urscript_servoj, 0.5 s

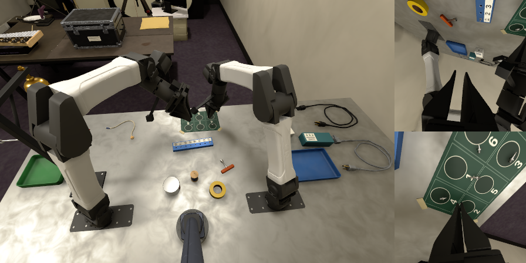R joints 21 35 78 61 93 68, 452 -115 837, 13 0 -99, 73 68 9, 4. L joints 32 17 83 61 33 -59, 326 -14 979, -30 -80 -52, 95 -27 -13, 16. Camera -86 -7 1437, 60 -6 -80, -9 -100 0
servoj([0.3661, 0.6071, 1.3573, 1.0586, 1.6202, 1.1853]) # right
rq_move(243) # right
servoj([0.5671, 0.3001, 1.4408, 1.0695, 0.5789, -1.0296]) # left
rq_move(201) # left

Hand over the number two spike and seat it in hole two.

servoj([0.4342, 0.3177, 1.7307, 0.7266, 1.4968, 0.7550]) # right
rq_move(245) # right
servoj([0.5582, 0.3513, 1.3416, 1.1109, 0.5471, -1.0741]) # left
